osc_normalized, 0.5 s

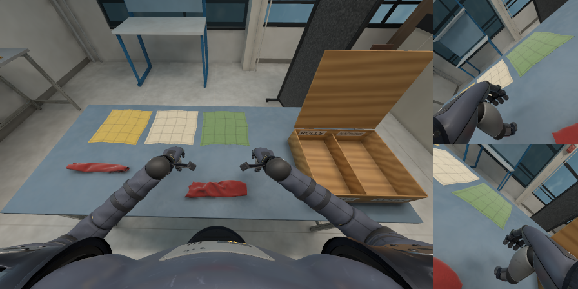R 448 -182 113, 9 0 -100, 100 -2 9, 51, tips 15 14 124, 21 80 126, 4 80 125, -13 81 122, -28 82 109. L 453 168 113, 9 0 -100, -100 2 -9, 51, tips 15 -14 125, 21 -80 125, 4 -80 125, -12 -81 122, -28 -83 109. Base. Head 0 54. Camera 123 0 715, 58 0 -81, 0 -100 0

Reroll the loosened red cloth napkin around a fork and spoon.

[-0.294, 0.162, -0.075, 0.003, 0.015, 0.000, 0.11, 0.000, 0.029, 0.000, 0.000, -0.017, 0.000, 0.000, -0.015, 0.000, 0.000, -0.021, 0.000, -0.001, -0.020, 0.000, -0.334, -0.122, -0.070, 0.001, 0.015, -0.002, 0.11, 0.000, -0.024, 0.000, 0.000, 0.017, 0.000, 0.000, 0.013, 0.000, 0.000, 0.022, 0.000, -0.001, 0.024, 0.000, 0.000, 0.000, 0.000, 0.000, 0.000]
